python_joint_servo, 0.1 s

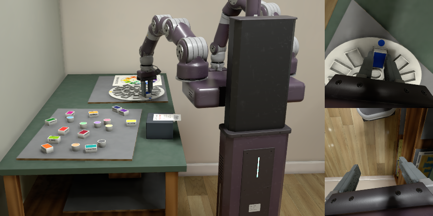R joints -24 38 18 102 0 22 24, 412 -36 77, 0 0 -100, 0 100 0, 94. L joints 11 66 11 56 0 46 10, 584 294 40, 1 0 -100, -36 93 0, 28. Torso joints 733. Base. Camera -1412 589 637, 93 -18 -32, -19 -98 0
right.servo_j([-0.412, 0.664, 0.322, 1.776, -0.002, 0.379, 0.413])
right.gripper.move(0.094)
left.servo_j([0.196, 1.149, 0.190, 0.980, -0.003, 0.808, 0.178])
left.gripper.move(0.028)
torso.move(0.733)
base.move(0.000, 0.000, 0.000)

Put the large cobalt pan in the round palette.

right.servo_j([-0.412, 0.665, 0.322, 1.775, -0.002, 0.380, 0.413])
left.servo_j([0.197, 1.151, 0.190, 0.979, -0.002, 0.808, 0.181])
left.gripper.move(0.043)
